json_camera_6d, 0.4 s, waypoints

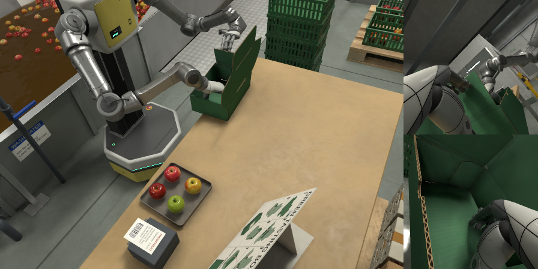R 72 -148 1448, 11 66 75, 95 -29 11, 89, tips 10 -2 133, 25 103 136, 6 104 134, -11 104 131. L 114 -379 1509, -16 99 -8, 23 11 97, 104, tips 9 10 133, 25 -113 135, 6 -113 135, -11 -113 131. Base. Camera 1812, -10 -66 -75
{"right": {"position": [0.072, -0.148, 1.448], "rotation": [-0.290, -0.697, 0.656, 0.951, -0.289, 0.113], "gripper": 0.089, "thumb": [0.010, -0.002, 0.133], "index": [0.025, 0.103, 0.136], "middle": [0.006, 0.104, 0.134], "ring": [-0.011, 0.104, 0.131]}, "left": {"position": [0.114, -0.379, 1.509], "rotation": [-0.960, -0.132, 0.245, 0.231, 0.110, 0.967], "gripper": 0.104, "thumb": [0.009, 0.010, 0.133], "index": [0.025, -0.113, 0.135], "middle": [0.006, -0.113, 0.135], "ring": [-0.011, -0.113, 0.131]}, "base": [0.000, 0.000, 0.000]}

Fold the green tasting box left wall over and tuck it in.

{"right": {"position": [0.071, -0.141, 1.456], "rotation": [-0.290, -0.703, 0.650, 0.951, -0.286, 0.116], "gripper": 0.087, "thumb": [0.010, 0.001, 0.134], "index": [0.024, 0.103, 0.135], "middle": [0.006, 0.104, 0.135], "ring": [-0.011, 0.104, 0.131]}, "left": {"position": [0.110, -0.355, 1.496], "rotation": [-0.941, -0.183, 0.286, 0.268, 0.119, 0.956], "gripper": 0.094, "thumb": [0.010, 0.004, 0.134], "index": [0.025, -0.108, 0.136], "middle": [0.007, -0.107, 0.136], "ring": [-0.011, -0.108, 0.131]}, "base": [0.000, 0.000, 0.000]}
